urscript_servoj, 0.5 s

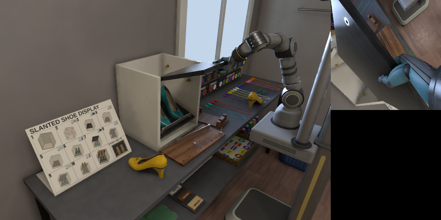R joints -14 18 75 78 -62 91 -103, 340 351 476, 99 7 -14, -13 -8 -99, 6, tips 13 30 104, 20 49 105, 5 48 106. Torso joints 573. Base. Camera -176 1289 773, 58 -68 -45, -75 -66 2
servoj([-0.2480, 0.3096, 1.3014, 1.3685, -1.0854, 1.5920, -1.7988])
rq_move(235)
set_thumb([0.013, 0.030, 0.104])
set_index([0.020, 0.049, 0.105])
set_middle([0.005, 0.048, 0.106])
set_torso([0.573])
set_base([0.000, 0.000, 0.0000])

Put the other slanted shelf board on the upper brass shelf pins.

servoj([-0.2584, 0.5257, 1.1857, 1.1964, -1.3174, 1.4609, -1.9394])
rq_move(255)
set_thumb([0.018, 0.074, 0.070])
set_index([0.015, 0.023, 0.090])
set_middle([0.002, 0.019, 0.085])
